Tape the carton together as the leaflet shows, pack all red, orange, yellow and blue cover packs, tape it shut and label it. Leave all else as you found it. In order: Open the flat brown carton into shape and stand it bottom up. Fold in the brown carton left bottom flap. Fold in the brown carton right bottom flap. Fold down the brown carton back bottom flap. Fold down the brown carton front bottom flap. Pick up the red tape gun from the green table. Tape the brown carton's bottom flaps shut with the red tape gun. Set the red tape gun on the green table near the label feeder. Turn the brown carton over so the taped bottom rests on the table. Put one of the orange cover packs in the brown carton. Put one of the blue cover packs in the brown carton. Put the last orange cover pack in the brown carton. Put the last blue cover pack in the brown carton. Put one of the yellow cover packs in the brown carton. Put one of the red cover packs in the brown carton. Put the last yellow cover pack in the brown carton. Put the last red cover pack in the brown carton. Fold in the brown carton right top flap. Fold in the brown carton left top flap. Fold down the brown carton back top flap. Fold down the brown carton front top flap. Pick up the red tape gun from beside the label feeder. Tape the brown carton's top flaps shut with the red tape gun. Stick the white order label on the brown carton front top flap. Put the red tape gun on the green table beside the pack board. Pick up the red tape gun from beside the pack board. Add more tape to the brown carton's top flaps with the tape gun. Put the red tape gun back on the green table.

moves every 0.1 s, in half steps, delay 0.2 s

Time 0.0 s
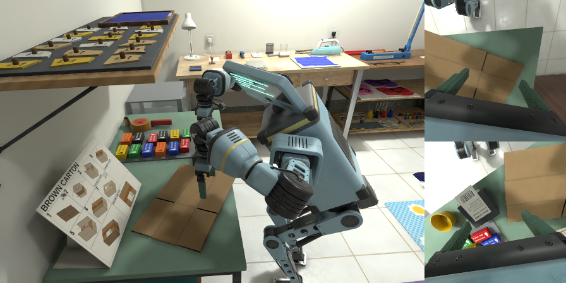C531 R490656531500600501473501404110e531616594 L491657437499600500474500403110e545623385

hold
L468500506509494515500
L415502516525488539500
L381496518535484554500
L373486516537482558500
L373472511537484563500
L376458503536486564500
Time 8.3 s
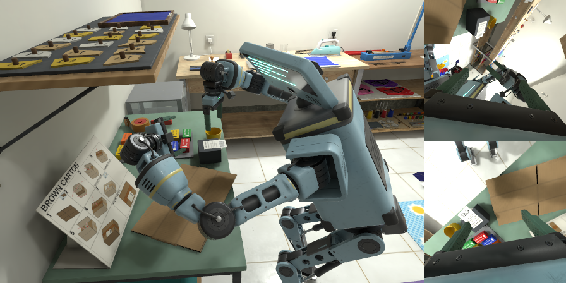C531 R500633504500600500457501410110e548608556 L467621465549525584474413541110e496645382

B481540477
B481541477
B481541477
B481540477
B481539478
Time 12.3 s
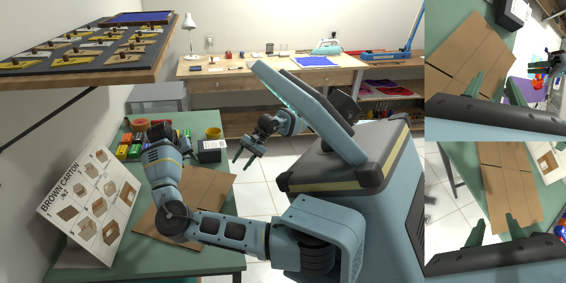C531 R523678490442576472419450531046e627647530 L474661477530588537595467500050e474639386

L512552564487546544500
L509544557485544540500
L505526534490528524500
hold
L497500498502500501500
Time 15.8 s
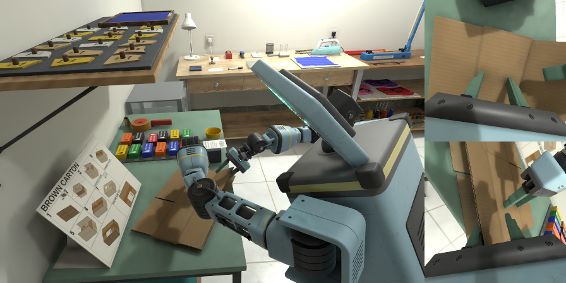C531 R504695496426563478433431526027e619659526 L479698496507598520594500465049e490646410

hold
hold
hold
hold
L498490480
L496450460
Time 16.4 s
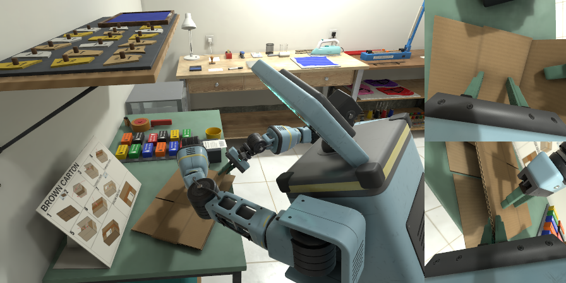C531 R503694496424562479435429527003e619660526 L479698496507598520594500465049e490646410

L497416451
L511410448
L530422443
L551436437
L562444435
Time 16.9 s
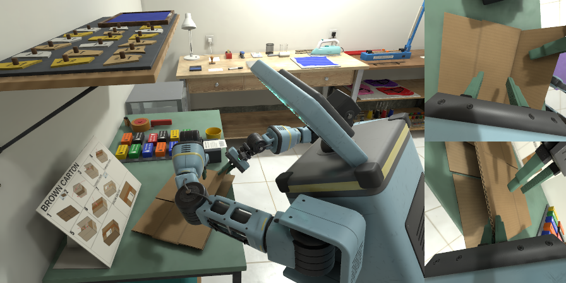C531 R503694496424562479435429527003e619660526 L480682485507598520593501464050e479641397

R501504498500500493500 L565446432
R505480491494504482500e481474505 L567446433
R509456482490510470500e469454509 L566446435498502499506
R511440479488512467500 L559446435499502502500
R512438477485512467500 L549448436501504510500
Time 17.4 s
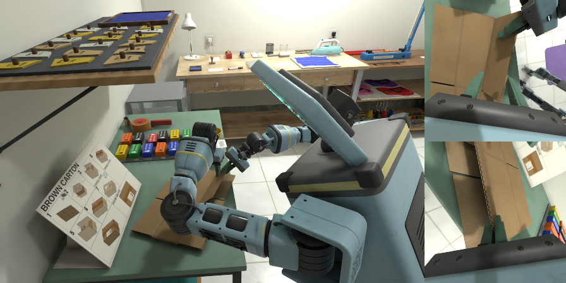C531 R503691495428566479431434530003e616655527 L497667468507598520593501464050e473637386

R511436479482512468500 L526454443505508522500e489450472
R511438479482514468500 L504458448510510534500e489440465
R509438477482514468500 L491460450511512542500e491438461
R509442477479514469500 L486462454511514547500e494430461
R510446480479514469500 L483460455511514547500e498428457
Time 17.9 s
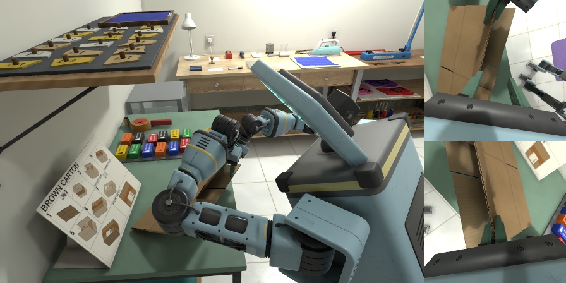C531 R506674490447581477420461546003e606642526 L505655452489596526589521459056e470625377

R510448480478514470500 L485458456513514548500e502428454
R510452480477514469500 L486458454513516548500e504442455
R508454479477512472500 L487460457510514544500e506448459
R506476487484508483500 L491478473507508528500e503468472
hold
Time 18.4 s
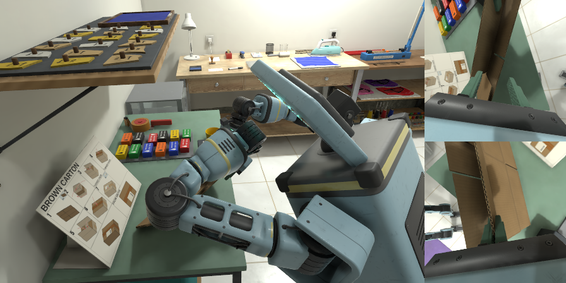C531 R509659484467588467421493561003e597633523 L501644440453579540564561453056e471608365

L500500500
R499502502
L498504503
L487528518497498501500
L475552534494498501500
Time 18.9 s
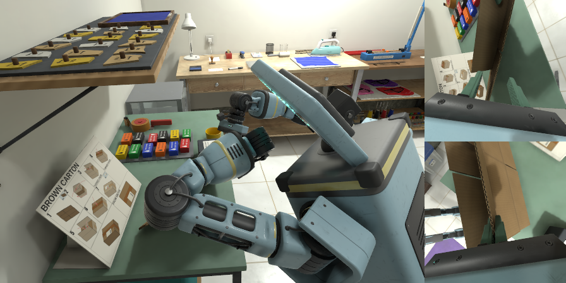C531 R509657483470588464422499563003e596632523 L500642438448574543557567453056e471607364

L469558535
L472550527500500500474
L473544521
L475538518
L484524511
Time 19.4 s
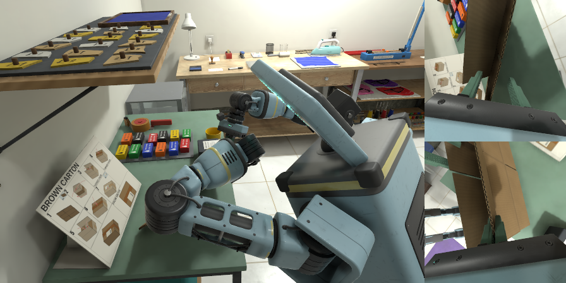C531 R509657483470588464422499563003e596632523 L494654445447575540558566452044e469615367

hold
hold
L500500500500500500470
hold
hold
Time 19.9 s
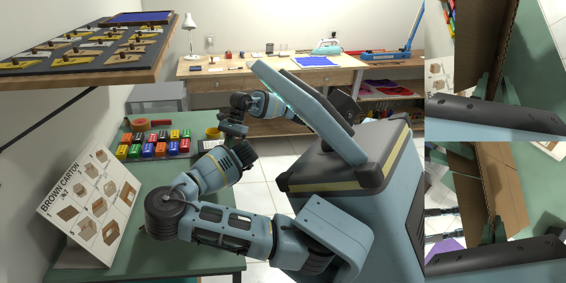C531 R509657483470588464422499563003e596632523 L491658446447575540558566452030e469617367

hold
hold
hold
R504486486498510496500 L493486493498512496500
R508466472494522494500 L486470484494524494500
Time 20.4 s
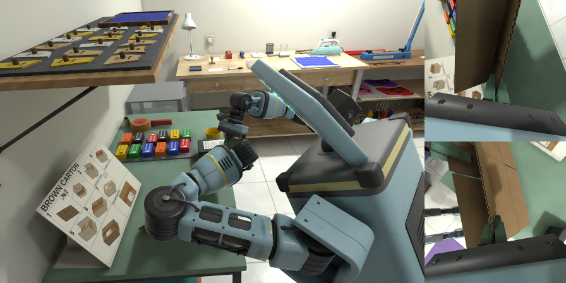C531 R509657483470588464422499563003e596632523 L491658447447575540558567453003e469617367

R507440462490532489500 L483454471492534490500e495482412
R500424462485538486500 L486446461490540486500
R487424468482542487500 L492444453485542486500
R476434478480544487500 L499448445482544487500
R465460485479544489500 L510458438483544490500
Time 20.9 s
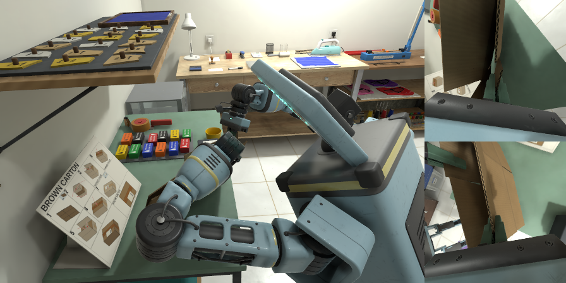C531 R509642475469589466445512583003e592622520 L487647438469583546546556430003e468614346

R453486488478546494500 L518468433484546492500
R441510485482548496500 L526480431485548493500
R430526480485548498500 L532488433489548495500
R421530468488548500500 L537492440494548499500
R420524458492546502500 L535496451498546499500
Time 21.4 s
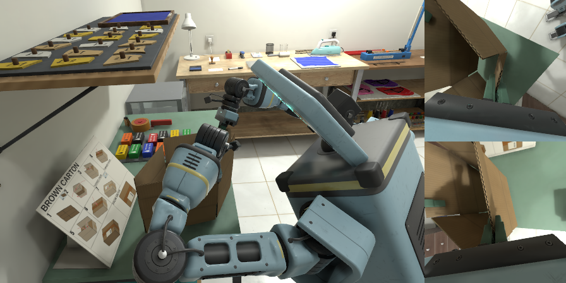C531 R496638471461585466484531594003e585620515 L492640420493592538515539409003e471615331

R422514447494544501500 L532498463501544498500e511508462
R425506442496542502500 L527498472504542498500
R431502436498540503500 L519496481507540500500
R435502434498536503500 L515498488507538500500
R448502440500530504500 L508498495507530500500
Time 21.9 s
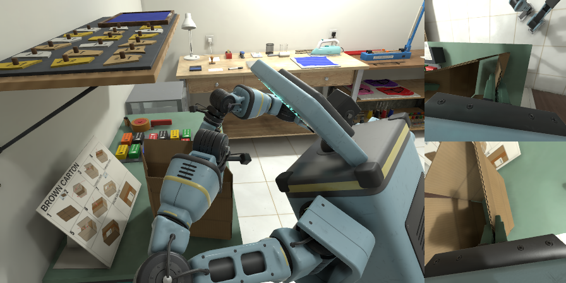C531 R477641458450585481523533591003e571615501 L500639409508594534478535409003e473617323

R462502451500524504500 L503498499508526498500
R490502478497514505500 L489498495508516498500
R517504503497506505500 L474500489
R539506517 L457500485
R554506519e538498552 L445500483
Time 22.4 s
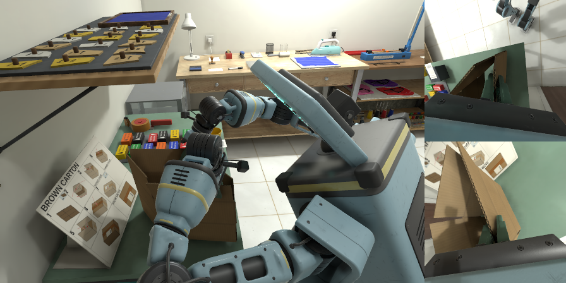C531 R471641451447585491538533587007e565612493 L499640405515594531464535414007e474620320

R561508512 L437502487
R565506505 L436504493
R566512496 L432506503
R563516489 L436510512e502504497
R549522486 L450516516
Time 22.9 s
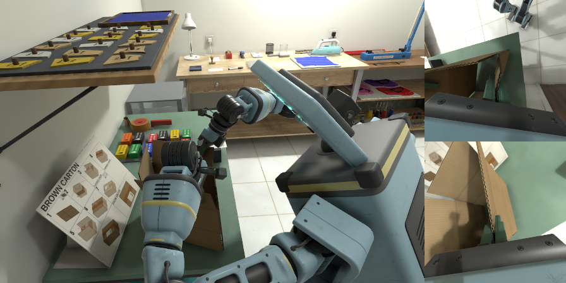C531 R486642456446584492539533586003e576612506 L484641401516593532464536414003e476623315

R534524486 L467518515
R519520488 L485512509
L495506504
hold
hold
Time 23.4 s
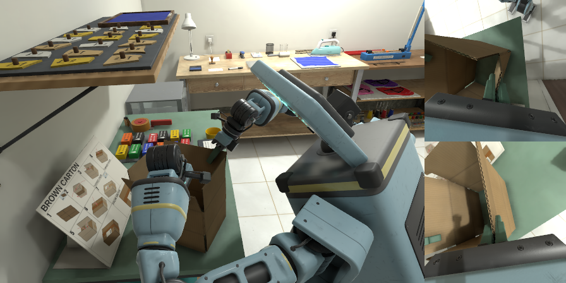C531 R493645454445583492538534586003e580613510 L476643403513593534463536415003e476624315

R502508497498496496540 L501502503502502497540
R502508497498496496540 L501502503502502497540
R501508498498496496540 L501502503500502496540
R500504500499498497527 L499502502500500496500
hold
hold
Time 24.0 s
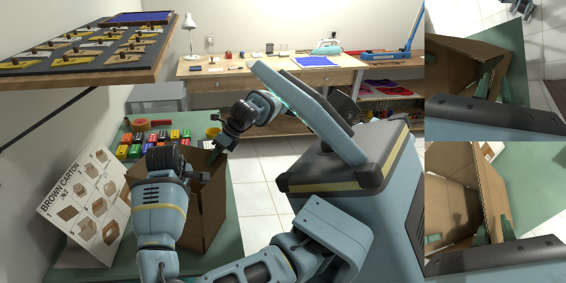C531 R494646453446584490538535586038e579614510 L476644403515593534462537415040e476624315

R503494502 L499494497
R518468504 L494464487
R538440507 L489432477
R550424507 L488418469
R548428506 L489422472
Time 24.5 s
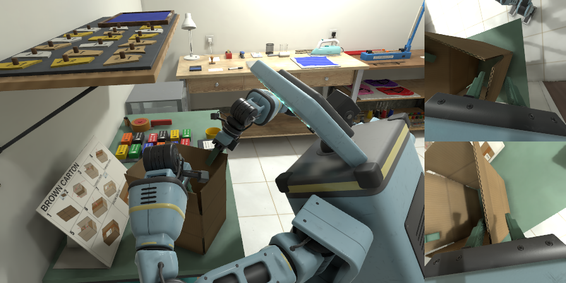C531 R496642454447584490538534586044e582610511 L475639401515593534463538415044e476622315

R527456505 L492452483
hold
R500500500 L498500499
hold
hold
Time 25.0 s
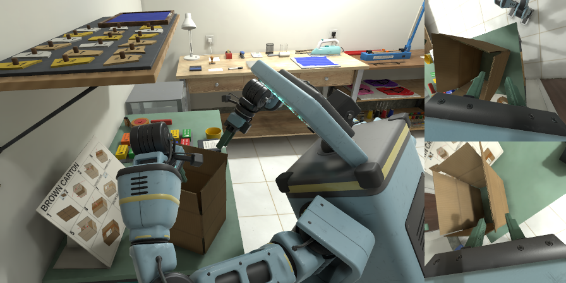C531 R504630455447584490538534586044e586606512 L473625397515593534463538415044e476620317

R500488500e497496498 L502488501e496502507
R500470500502500501500e492492498 L502472501502500501500e487504520
R500454500e491484495 L500456500e486500531
R501448498e491480492 L501448498e484496537
R500458500e493482493 L500458500e489492533
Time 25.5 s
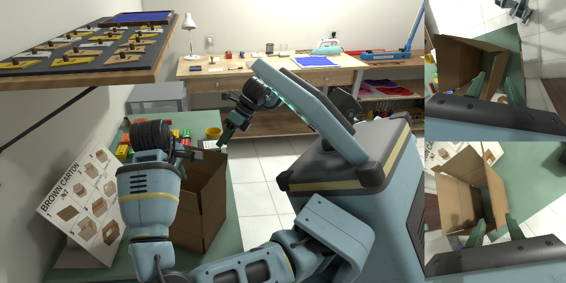C531 R504625455446584491537534586044e585603511 L473621397515593535463538415044e474620320

R500462500e496480495 L500462500e493488526
R499470502e499480494 L499468502e501478514
Re498494496 L499486502e503482502
R499502502498500499500 L497500501e503494495
L497506501498500499500
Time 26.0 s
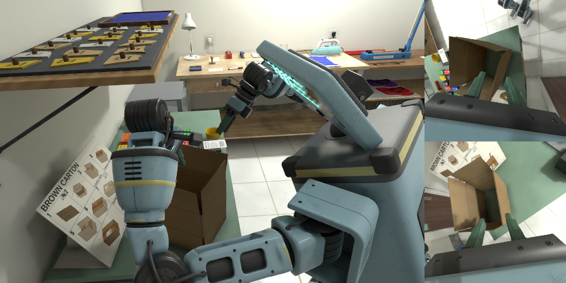C531 R504614455446584491538534586044e584599510 L473610397515592535463538415044e472616326

hold
hold
hold
B501499503
B502496511
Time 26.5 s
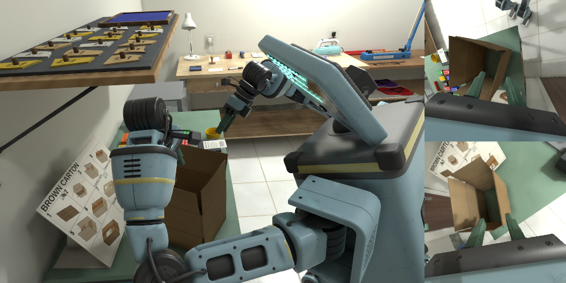C531 R504615455446584490538534586044e584600510 L473611397515593534463538415044e472616326

B503493521
L502498501 B505490532
B507487543
B509484553
B510481560
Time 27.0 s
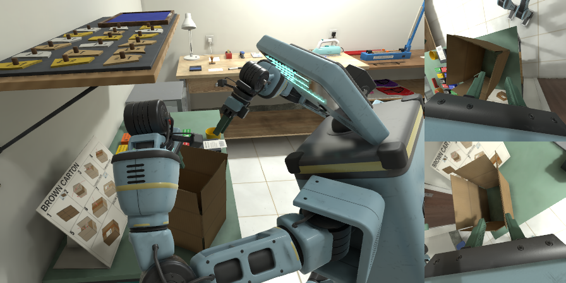C531 R500615451447584486531534589044e574600512 L474611390513593535469538413044e480616318

B511479566
B512477572
B514477577
B514476580
B514475581
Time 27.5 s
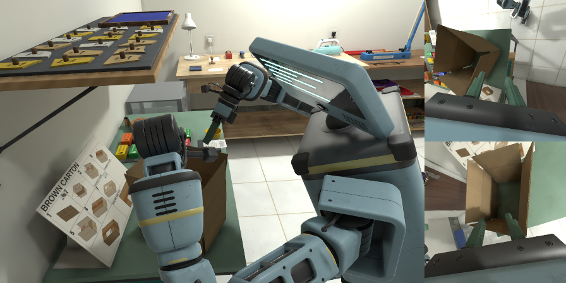C531 R490615436452584474509534594044e546600513 L479611371504593537491538408044e503616302

B514475580
B514476578
B513477575
B512479570
B511481563
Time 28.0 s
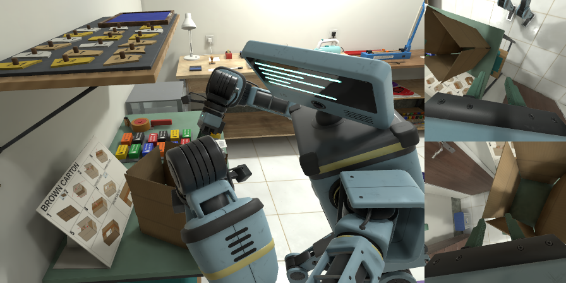C531 R483615415462584461481534592044e514600505 L492611350492593537519538409044e535616291

B509483556
B508485548
B506488538
B504492527
B503495516
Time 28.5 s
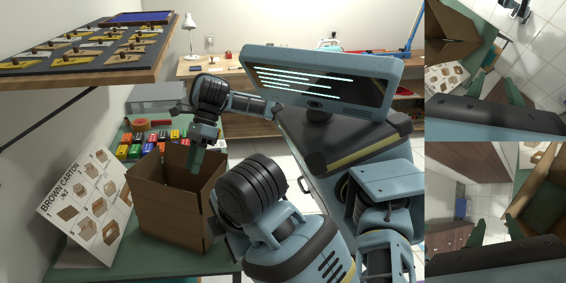C531 R482615399471584454462534586044e494600494 L504611337485593534538538415044e557616288

hold
hold
hold
hold
hold
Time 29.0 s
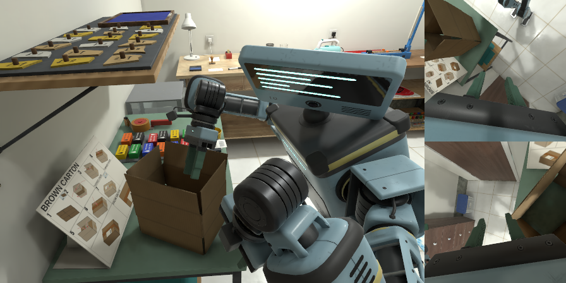C531 R482615396473584453459534584044e491600492 L507611335484593534541538417044e560616289

hold
R465512537508516491526 L498508548497494498540e490480505
R432522576515530483500 L498518595490490496540e479458511
R415526596516536482500 L497522616489488495540e465454518
R415524596517536484500 L498520618491486495540e452452529
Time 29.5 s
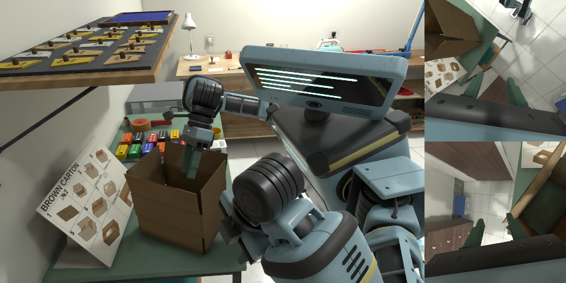C531 R475617403473588460470532590063e492600496 L506612344484594530545534417065e558612290

R417520590516534486500 L500520615491486495531e434458542
R417518585515532488500 L501518613493488496500e424468552
R415518588516532489500 L500520615494488494500e419474563
R417514590517532492500e502492508 L498516614496486495500e423470572
R417514592517534492500 L499518617495484497500e425468583
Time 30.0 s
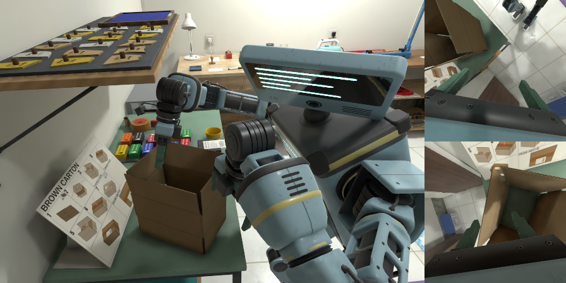C531 R452623428477595482503520598070e492600503 L506618375485597521556525421110e541602302

R420514592518536494500 L498516614497482498500
R421508594519538495500 L495514615498480499500
R427504591519538495500 L489514613502476501500
R455504557513526498500 L478508608509466508500
R484500518 L462500599518460516500
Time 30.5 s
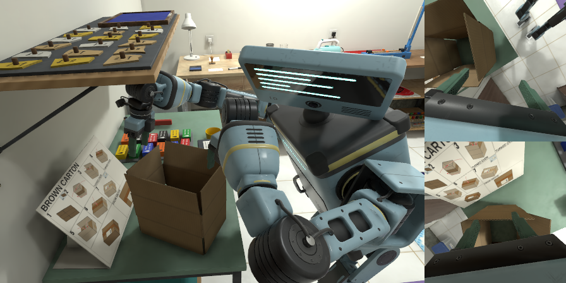C531 R431626453481598505537502593070e493598501 L504622406484598515570522432110e522594326

L445486570527458528500
L438474544532462536500e502486508
L457478520522478525500
L482490503
hold
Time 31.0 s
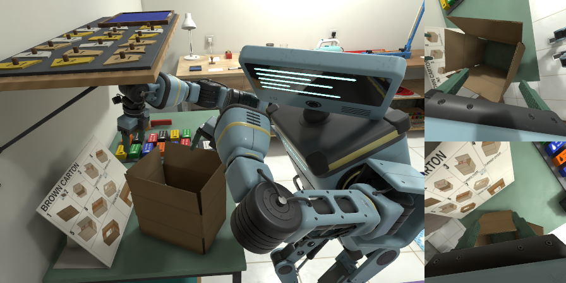C531 R429626455481598508541500591070e493597500 L492619423458587524579549464110e519590336

L498498499502500501500
hold
R502506497 L499506497
R507536485500502500500 L493542489500502500500
R513568475500504500500 L484574483500504500500
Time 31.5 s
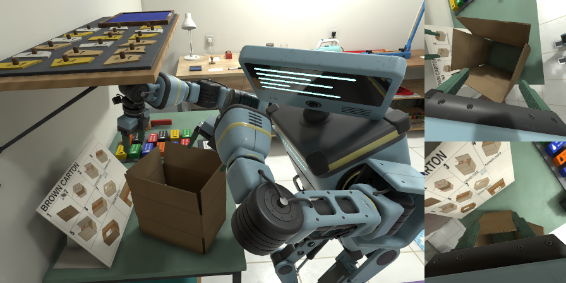C531 R429626455481598508541500591070e493598501 L491619423457586525579550465110e519591335

R527568472500504496500 L471570494
R542548474496502491500 L458548511500502500500
R552530476489500479500e499514509 L449528525
R554526477483500466500e499508502 L447522529498500499500
R548534476480498460500e498514496 L445524525498500496500
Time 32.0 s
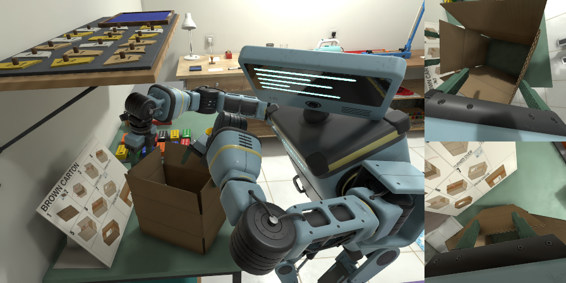C531 R438640448488599505543500590070e491605503 L483633423458587526578550463110e517600334

R540542478482498461500 L444534522497500493500
R528542485487498468500 L448540520493500484500
R518542490490498478500 L453546518489500477500
R510538495492498486500 L460550515484500469500
R509532496495500490500 L468556511482500465500
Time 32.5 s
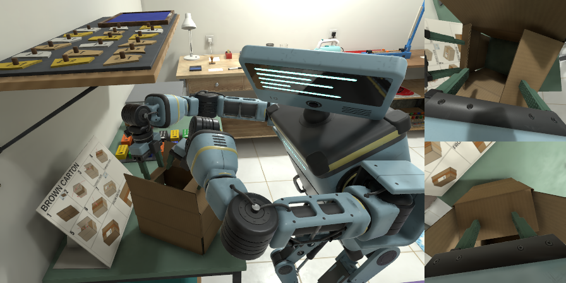C531 R447649444518598491543500590070e491611502 L470642429470593520584536460110e512604347

R504526498496500491500 L475558506480500460500
R500520500498500492500 L482554503482500461500
R498516499498500496500 L489534503489500477500
L494518501
hold
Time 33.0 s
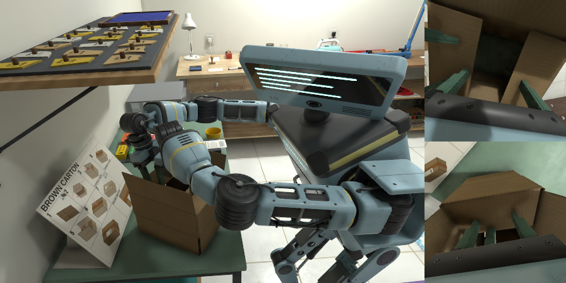C531 R448655444525596489543500590070e490614501 L465655430503600504590499457110e509609367

L498504499
R497494501498500499500
R494458506491500504500
R490418513481500507500
R497400524474500512500
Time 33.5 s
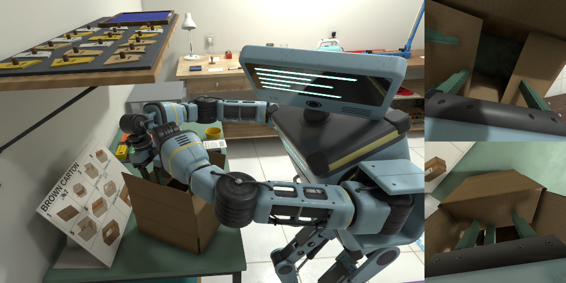C531 R447652444524596486543503590070e491613502 L465655430502600504590500457110e509609367

R508402533468500513510
R514408534464500513500
R516412531460498515500
R526424523451498519500
R540438520442498521500
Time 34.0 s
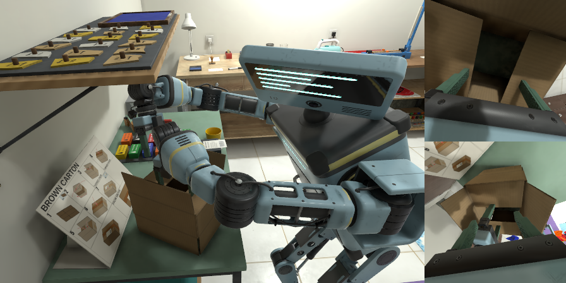C531 R449626451512590458540535585080e496609520 L465655430502600504590500457110e509609367

R561474531451500519500
R581510543463500515500
R590542548472500511500
R588558547479500508500
R581570543482500506500
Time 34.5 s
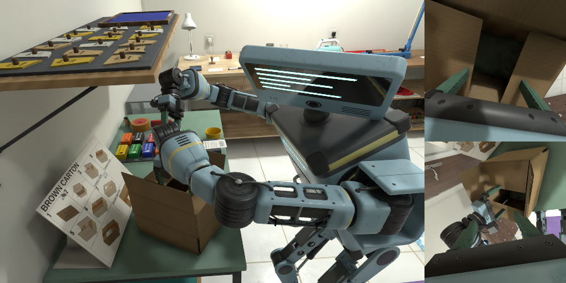C531 R467622461499567426531571563080e515622550 L465655430502600504590500457110e509609367

R578578541485500505500
R574582541487500506500
R566580534488500504500
R532558501491500504500
R496536465
